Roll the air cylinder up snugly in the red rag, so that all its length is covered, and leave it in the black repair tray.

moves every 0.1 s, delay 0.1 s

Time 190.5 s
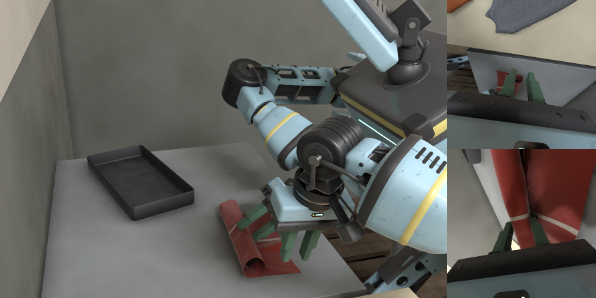C524 R509645472417553482552585511036e514582537 L528616409486596524403491479022e597586358

R502497501504501487500
R508497502505500479500
R511498503506500473503
R512501503507500470511
R512503502507500470500
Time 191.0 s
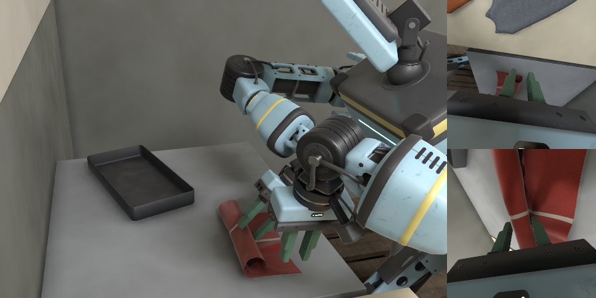C524 R512644473435575487573566516042e512580544 L528616409486596524403491479022e597586358

R511502502506500473512e497505513
R509497502505500476500e498502510
R507491502505500478500
R499488500505500480500
R491487498504500483500
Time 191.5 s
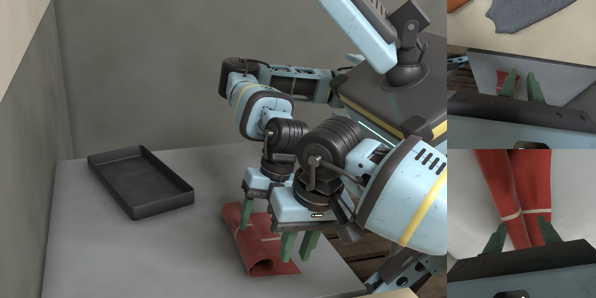C524 R517643474478598496596522520062e511582551 L528616409486596524403491479022e597587358

R482493496503500487500
R478499495502500490500
R484502496501500494500
hold
hold
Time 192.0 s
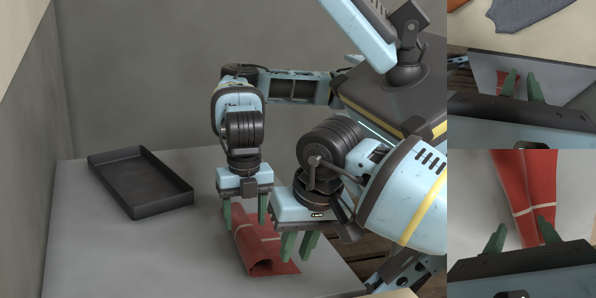C524 R510640473502600501598498520062e511586549 L528616409486596523403491479022e597587358

hold
R501506501500499502500
R501512501499499502500
R502515501
R502513501500500501463
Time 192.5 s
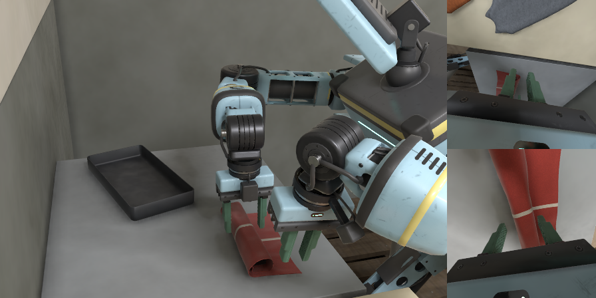C524 R510643473500600500598500521062e511587549 L528616409486596524403491479022e597587358

R502508500
hold
hold
R499501500499500501500
R498500500498500508500
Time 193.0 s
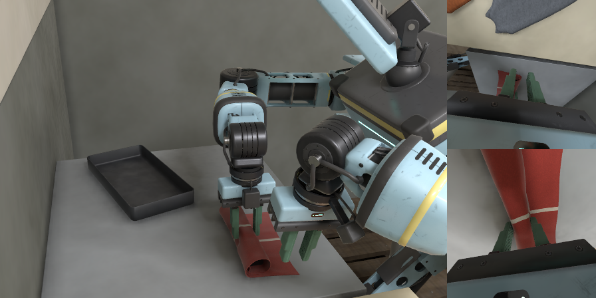C524 R511646473499600500598501521035e511589549 L528616409486596524403491479022e597587358

R496499499496500516500e500488505
R496498499494500523500e501483503 Le501496499
R497497499493500528500
R498498500493501532500
R500500500493501533500
